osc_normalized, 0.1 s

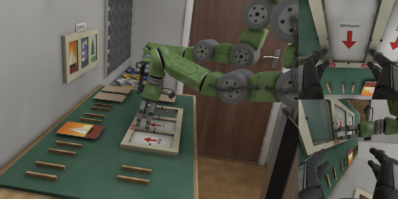R 533 -200 146, 0 90 -43, 0 43 90, 108, tips 18 -62 147, 18 62 147, -18 62 147, -18 -61 147. L 482 -36 48, 15 0 -99, 1 100 0, 106, tips 18 61 147, 18 -60 147, -18 -60 147, -18 61 146. Base. Camera 352 924 489, 12 -93 -35, -99 -15 7

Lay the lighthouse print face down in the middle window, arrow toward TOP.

[0.000, 0.000, 0.000, 0.000, 0.000, 0.000, -0.71, 0.000, 0.000, 0.000, 0.000, 0.000, 0.000, 0.000, 0.000, 0.000, 0.000, 0.000, 0.000, 0.003, -0.003, 0.019, 0.000, 0.000, 0.000, -0.69, 0.000, 0.000, 0.000, 0.000, -0.008, 0.001, 0.000, 0.000, 0.000, 0.000, 0.000, 0.000, 0.000, 0.000, 0.000]
